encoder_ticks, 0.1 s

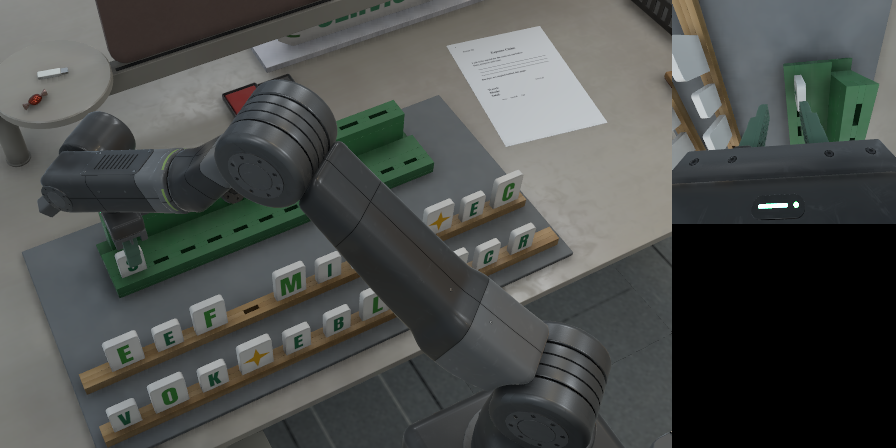R joints -40 58 57 0 65 -51, 600 364 125, 1 0 -100, 100 2 1, 36. Torso joints 438. Base. Camera -278 451 1223, 56 -28 -78, -45 -89 0
1596,2710,2695,2047,2782,1466,36,438,0,0,2048

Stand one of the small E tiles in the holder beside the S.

1568,2658,2788,2047,2743,1493,36,438,0,0,2048
